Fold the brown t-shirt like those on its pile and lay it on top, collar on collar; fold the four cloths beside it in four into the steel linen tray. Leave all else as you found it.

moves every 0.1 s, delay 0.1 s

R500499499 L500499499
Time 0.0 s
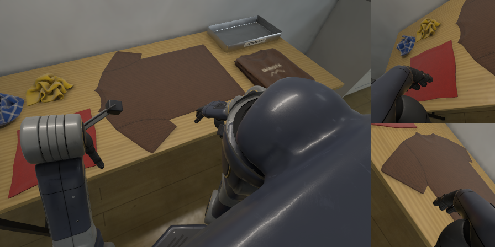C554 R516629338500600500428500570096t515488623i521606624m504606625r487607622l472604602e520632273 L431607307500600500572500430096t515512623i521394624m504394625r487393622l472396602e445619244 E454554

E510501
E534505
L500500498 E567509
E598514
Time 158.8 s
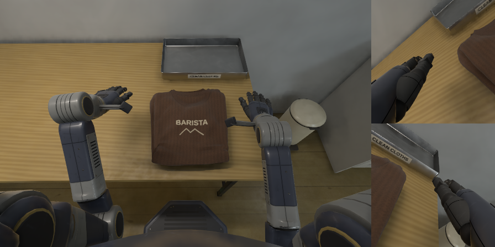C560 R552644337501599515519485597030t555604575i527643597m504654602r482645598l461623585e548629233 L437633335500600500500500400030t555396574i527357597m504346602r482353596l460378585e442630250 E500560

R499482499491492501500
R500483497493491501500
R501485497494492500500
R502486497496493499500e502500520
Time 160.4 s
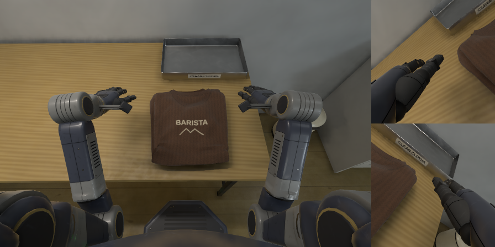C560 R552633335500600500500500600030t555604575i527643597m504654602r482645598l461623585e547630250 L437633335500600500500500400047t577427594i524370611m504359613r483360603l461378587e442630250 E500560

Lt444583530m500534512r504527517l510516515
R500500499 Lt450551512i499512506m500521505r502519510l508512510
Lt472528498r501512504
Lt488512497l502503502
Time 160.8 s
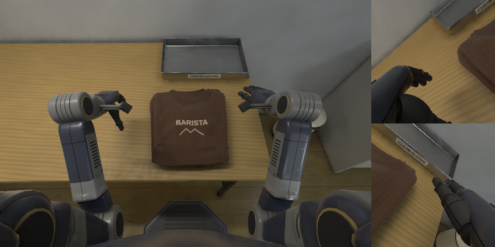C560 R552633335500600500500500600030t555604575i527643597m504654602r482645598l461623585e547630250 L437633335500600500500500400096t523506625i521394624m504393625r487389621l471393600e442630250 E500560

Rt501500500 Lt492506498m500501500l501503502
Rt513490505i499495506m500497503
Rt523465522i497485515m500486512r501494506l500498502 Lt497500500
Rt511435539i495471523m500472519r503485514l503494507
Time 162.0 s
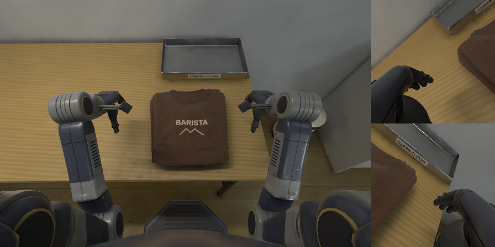C560 R552633335500600500500500600096t516487623i521606624m504607625r487607621l472605602e547630250 L437633335500600500500500400096t515512623i521396625m504394625r487393621l472396602e442630250 E500560

hold
hold
B500503500
B500507500
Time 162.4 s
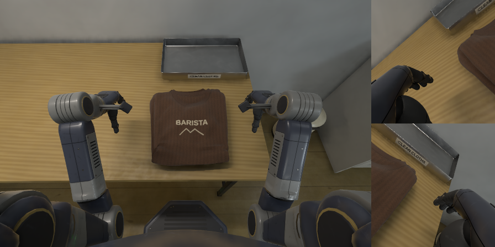C560 R552633335500600500500500600096t515488623i521606624m504607625r487607621l472604602e547630250 L437633335500600500500500400096t515512623i521396625m504394625r487393621l472396602e442630250 E500560

B500511500
L498500499500500500500 B500515500
B500520500
B500525501
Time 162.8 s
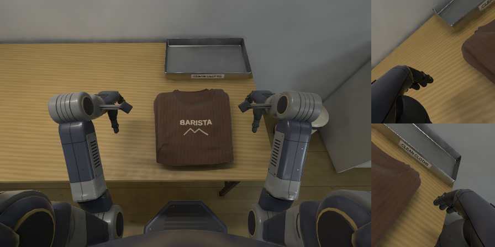C560 R552633335500600500500500600096t515488623i521606624m504607625r487607621l472604602e546630250 L437633335500600500500500400096t515512623i521396625m504394625r487393621l472396602e442630250 E500560

B500529501
B500533500
B500536500
B500540501
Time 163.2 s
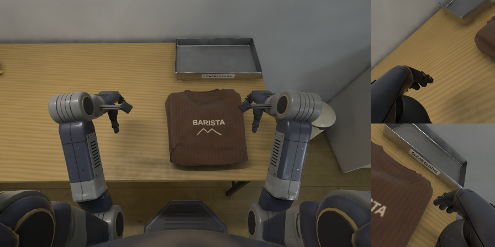C560 R552633335500600500500500600096t515488623i521606624m504607625r487607621l472604602e547630250 L437633335500600500500500400096t515512623i521396625m504394625r487393621l472396602e442630250 E500560

B500544501
B500548500
B501551500
B501554501
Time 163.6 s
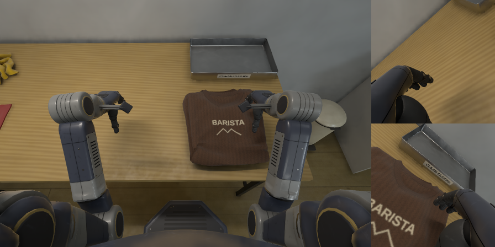C560 R552633335500600500500500600096t515488623i521606624m504607625r487607621l472604602e547630250 L437633335500600500500500400096t515512623i521396625m504394625r487393621l472396602e442630250 E500560

B500557501
B500560501
B500562501
B500565501
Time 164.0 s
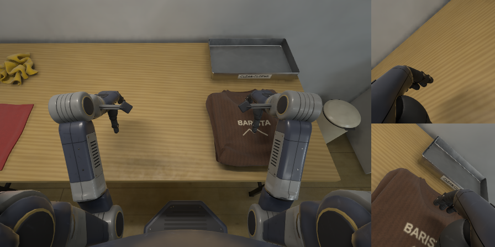C560 R552633335500600500500500600096t515488623i521606624m504607625r487607621l472604602e547630250 L437633335500600500500500400096t515512623i521396625m504394625r487393621l472396602e442630250 E500560

B500567501
B500569501
B500570501
B500571501
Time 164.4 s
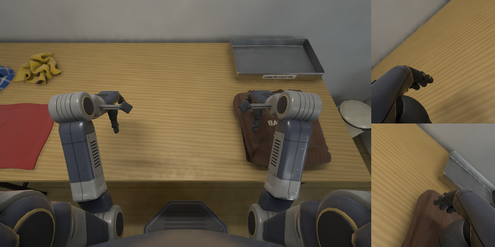C560 R552633335500600500500501600096t515488623i521606624m504607625r487607621l472604602e547630250 L437633335500600500500500400096t515512623i521396625m504394625r487393621l472396602e442630250 E500560

B501572501
B501573501
B500574501
B500574501
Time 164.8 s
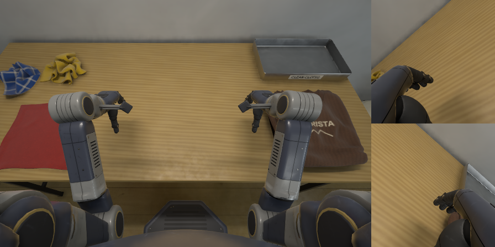C560 R552633335500600499500501600096t515488623i521606624m504607625r487607621l472604602e547630250 L437633335500600500500500400096t515512623i521396625m504394625r487393621l472396602e442630250 E500560

B500574501
B500574501
B500573501
B500572501
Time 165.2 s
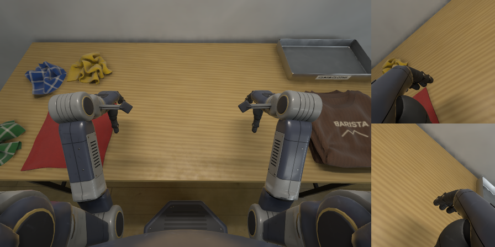C560 R552633335500600500500500600096t515488623i521606624m504607625r487607621l472604602e547630250 L437633335500600500500500400096t515512623i521396625m504394625r487393621l472396602e442630250 E500560

B500571501
B501570501
B501568501
B500566501
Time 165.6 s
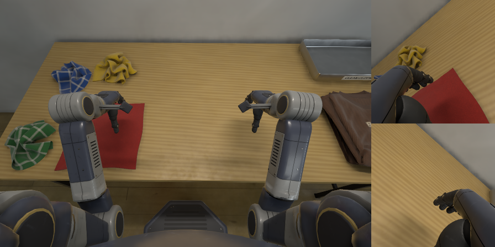C560 R552633335500600500500500600096t515488623i521606624m504607625r487607621l472604602e547630250 L437633335500600500500500400096t515512623i521396625m504394625r487393621l472396602e442630250 E500560

B500564501
B500561500
B500559500
B500556501
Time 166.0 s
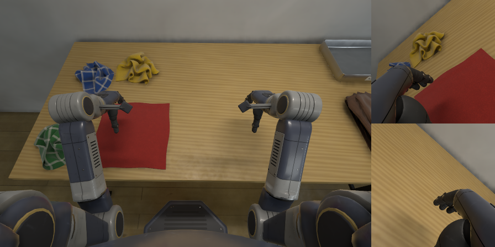C560 R552633335500600500500500600096t515488623i521606624m504607625r487607621l472604602e547630250 L437633335500600500500500400096t515512623i521396625m504394625r487393621l472396602e442630250 E500560

B500553501
B500550501
B501547501
B501543500
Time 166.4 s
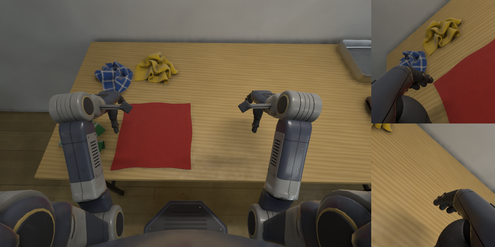C560 R552633335500600500500500600096t515488623i521606624m504607625r487607621l472604602e547630250 L437633335500600500500500400096t515512623i521396625m504394625r487393621l472396602e443630250 E500560

B500539500
B500535501
B500531501
B500527500
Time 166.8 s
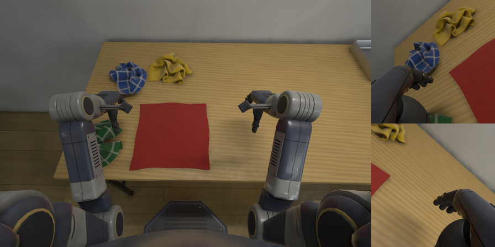C560 R552633335500600500500500600096t515488623i521606624m504607625r487607621l472604602e547630250 L437633335500600500500500400096t515512623i521396625m504394625r487393621l472396602e443630250 E500560

B500523500
B500519500
B500515500
B500510500
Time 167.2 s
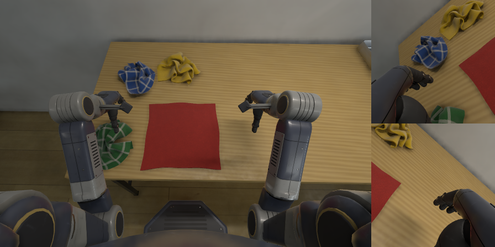C560 R552633335500600500500500600096t515488623i521606624m504607625r487607621l472604602e548630250 L437633335500600500500500400096t515512623i521396625m504394625r487393621l472396602e443630250 E500560

B500505500
hold
hold
hold
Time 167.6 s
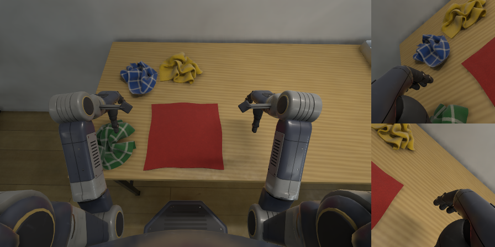C560 R552633335500600500500500600096t515488623i521606624m504607625r487607621l472604602e547630250 L437633335500600500500500400096t515512623i521396625m504394625r487393621l472396602e442630250 E500560

hold
hold
R495500499t500503501i500493502m500496500r500496500l500498501 L504500499t500497501i500503501m500503500r500504500l500502501
R491501499t500511501i500483501m500488500r500488500l500492504 L509501499t500489501i500511500m500512500r500513500l501508505
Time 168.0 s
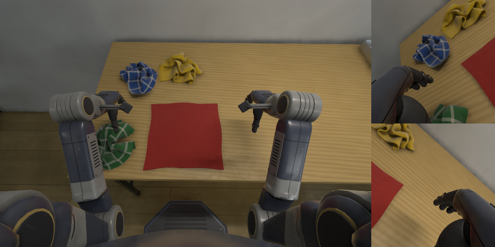C560 R552633335500600500500500600096t515488623i521605624m504606625r487606621l472604603e547630250 L438633335500600500500500400096t515512623i521397625m504394625r487394621l472396602e442630250 E500560

R486501499t500511501i500484501m500488500r500487500l500492504 L514501498t500488501i500511500m500512500r500513500
R482502498t500513500i500489500m500488500r500488500 L518502498t500488500i500509499m500512500r500512500
R479504498t500511500i500488500m500488500r500487500l500495503 L520504499t500489500i500510500m500512500r500513500l500505503
R478505498t500513500i500488500m500488500r500488500l500488503 L521505499t500488500i500512500m500512500r500513500l500512503
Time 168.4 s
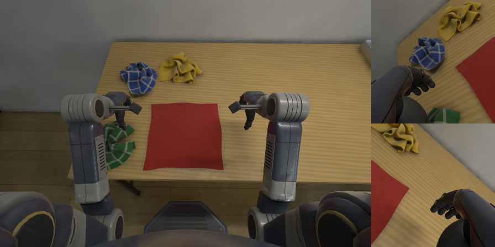C560 R544634335500600500500500600070t515503624i521586626m504590625r487590621l472596607e547630248 L445635335500600500500500400071t515497624i521411625m504410625r487411621l472404607e442630248 E500560

R478506499t500513500i500489500m500488500r500488500l500486503 L520506498t500486500i500512500m500512500r500512500l500512503
R479507499t500511500i500495500m500488500r500488500l500488501 L519507498t500488500i500511500m500512500r500511500l500512501
R481508499t500510500i500495500m500490500r500495500l500494499 L518508498t500490500i500505500m500507500r500505500
R482508499500499500500t500502500i500496500m500495500r500495500l500494499 L517508499t500498500i500505500m500505500r500505500
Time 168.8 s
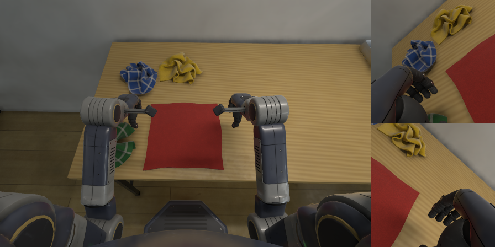C560 R535638335500600500500500600043t515518624i521575626m504575625r487575621l472579610e547630247 L453638335500600500500500400042t515482624i521425625m504424625r487425621l473421610e442630246 E500560

R484509498t500502500m500497500l500497500 L516509499t500498500m500503500
R485510498t500501500m500499500l500497500 L514510499500499500500t500498500m500502500l500504500
R487510499t500510498i500495499m500497499 L512510498t501488498i500506499m500504499
R488510499t500502500i500499500m500499500 L511510498t500497500i500502500m500501500
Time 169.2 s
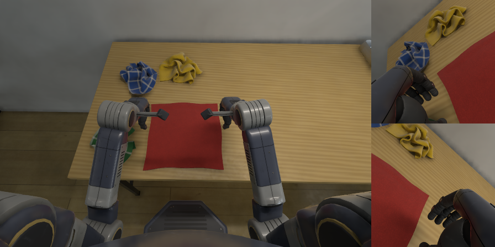C560 R529642335500600499500501600035t515521624i521571625m504572625r487573621l472576610e547630245 L460642334500600500501500400035t515478624i521428625m504428625r487427621l472424610e441630244 E500560

R490510499i500501500m499500500 L509510499t500501500i500499500
R493511499m500501501 L508511499
R495511499 L505512499
R496512499 L503512499
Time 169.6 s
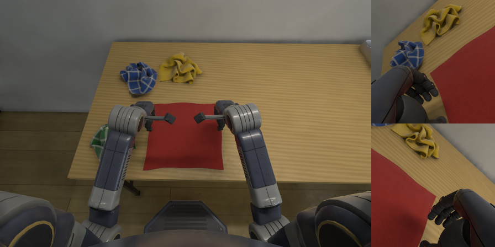C560 R525647335500600499500501600036t515521624i521572625m504572626r487573621l472575609e548630243 L463647334500600500501500400035t515478624i521428625m504428625r487427621l472425610e441630242 E500560

R498512499 L502512499
R500513499 L501513499
R500515499 L500515499
R500516499 L500516499
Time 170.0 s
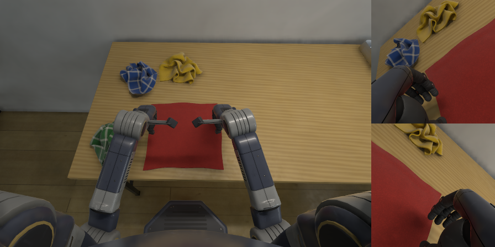C560 R525653335500600499500501600036t515521624i521572625m504572626r487573621l472575609e548630240 L464653334500600500501500400036t515478624i521427625m504428625r487427621l472425610e440630239 E500560

R500516499 L500515499
R500514499 L500515499
R500512499 L500512499
R500508499 L499508499
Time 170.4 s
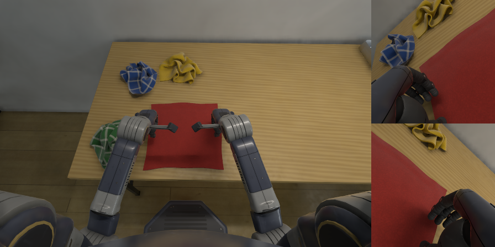C560 R524659335500600499499501600036t515521624i521572625m504572626r487573621l472575609e549630238 L464660334500600500501500400036t515478624i521427625m504428625r487427621l472425610e440630237 E500560

R500504499
L500501499
hold
hold
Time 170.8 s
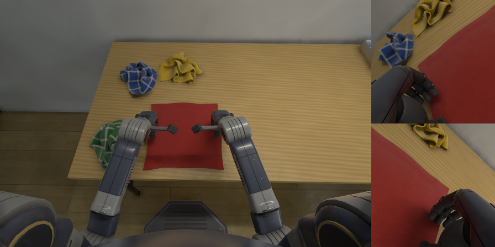C560 R524661335500600499500501600036t515521624i521572625m504572626r487573621l472575609e549630237 L464661334500600500501500400036t515478624i521427625m504428625r487427621l472425610e440630236 E500560

hold
hold
L500499499
hold
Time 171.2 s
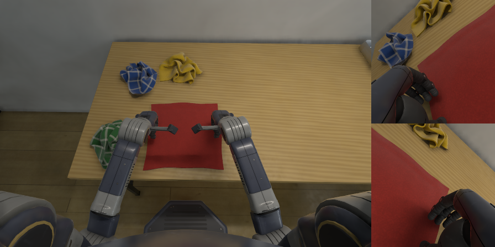C560 R524661335500600499500501600036t515521624i521572625m504572626r487573621l472575609e549630237 L464661334500600500501500400036t515478624i521427625m504428625r487427621l472425610e440630236 E500560

hold
R500506499 L500505499
R500512499 L500511499
R501514499 L500514499
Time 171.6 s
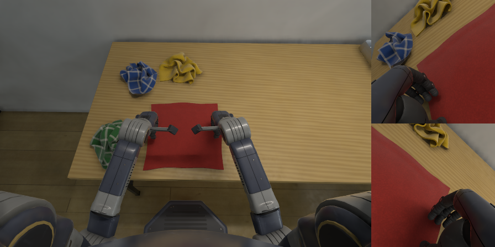C560 R524663335500600499499501600036t515521624i521572625m504572626r487573621l472575609e549630236 L464663334500600500501500400036t515478624i521427625m504428625r487427621l472425610e440630236 E500560

R501513499 L500513500
R500508499 L500508499
hold
R500505499 L500504499m500499500
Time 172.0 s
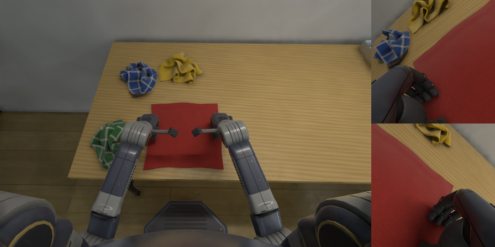C560 R525666336500600500500500600036t515521624i521572625m504572625r487573621l472575609e549630237 L464666335500600501501501400036t515478624i521428625m504428625r487427621l472425610e440630236 E500560

Rt500501500
Rt500505500i500497500m500496500r500496500l500497500 Lt500497500i500503500m500503500r500504500l500503500
Ri500496500m500495500r500495500l500496500 Lt500496500i500504500m500504500r500505500
Ri500496500r500495500l500496500 Li500504500l500504500
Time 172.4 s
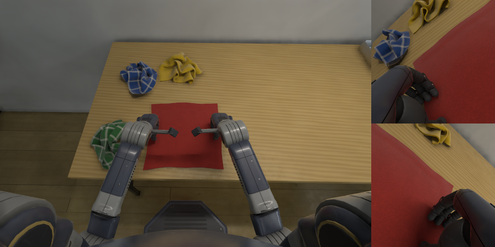C560 R524666336500600500500500600033t515522625i521570625m504569625r487570621l472573609e549630237 L464666335500600501501501400033t515478624i521429625m504430625r487430621l472427610e440630236 E500560

Rt500506500i500495500m500496500r500495500l500496500 Lt500496500i500504500m500504500r500505500l500504500
Ri500496500m500496500r500495500l500495500 Lt500496500i500504500m500504500r500505500l500505500
Rt500506500i500495500m500496500r500495500l500495500 Lt500495500i500504500r500505500l500505500
Rt500501499i500495500m500496500r500495500l500494500 Lt500495500i500505500m500504500r500505500l500506500
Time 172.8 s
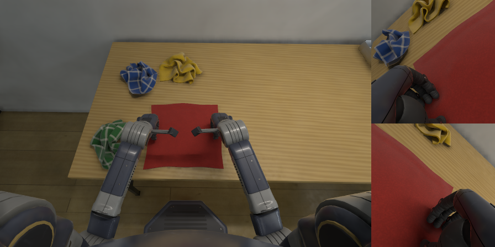C560 R524666336500600500500500600026t515524625i521565625m504564625r487564621l472567610e549630237 L464666335500600501501501400027t515475624i521434625m504434625r487436621l472432610e440630236 E500560

Ri500495500m500496500r500495500l500494500 Lt500495500i500505500m500504501r500505500l500506499
Ri500495500m500496501r500495500l500494500 Lt500495500i500505500r500505500l500506499
Ri500495500m500496501r500495500l500494500 Lt500494500i500505500m500504500r500505500l500506500
Ri500494500m500496500r500495500l500494500 Lt500494500i500505500m500505500r500505500
